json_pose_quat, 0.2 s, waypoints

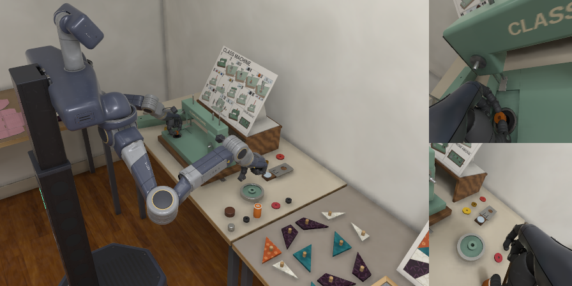R 501 -378 953, 3 11 -99, 99 16 5, 32, tips 16 14 108, 16 79 109, 7 44 74, -10 40 66, -21 39 59. L 482 173 848, 10 -18 -98, -87 -50 0, 7, tips 18 -31 107, 18 -60 108, 6 -45 63, -10 -43 56, -22 -42 51. Base. Camera -243 -1283 1879, 45 70 -56, 84 -54 1
{"right": {"position": [0.501, -0.378, 0.953], "rotation": [0.023, -0.647, -0.761, -0.053], "gripper": 0.032, "thumb": [0.016, 0.014, 0.108], "index": [0.016, 0.079, 0.109], "middle": [0.007, 0.044, 0.074], "ring": [-0.010, 0.040, 0.066], "little": [-0.021, 0.039, 0.059]}, "left": {"position": [0.482, 0.173, 0.848], "rotation": [0.053, 0.861, -0.497, 0.090], "gripper": 0.007, "thumb": [0.018, -0.031, 0.107], "index": [0.018, -0.060, 0.108], "middle": [0.006, -0.045, 0.063], "ring": [-0.010, -0.043, 0.056], "little": [-0.022, -0.042, 0.051]}, "base": [0.000, 0.000, 0.000]}

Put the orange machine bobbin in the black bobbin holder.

{"right": {"thumb": [0.015, 0.014, 0.108], "ring": [-0.010, 0.040, 0.065], "little": [-0.022, 0.039, 0.059]}, "left": {"rotation": [0.053, 0.861, -0.497, 0.089], "gripper": 0.000, "thumb": [0.017, -0.034, 0.105], "index": [0.019, -0.055, 0.106], "middle": [0.006, -0.044, 0.063], "ring": [-0.010, -0.044, 0.056], "little": [-0.021, -0.042, 0.051]}}
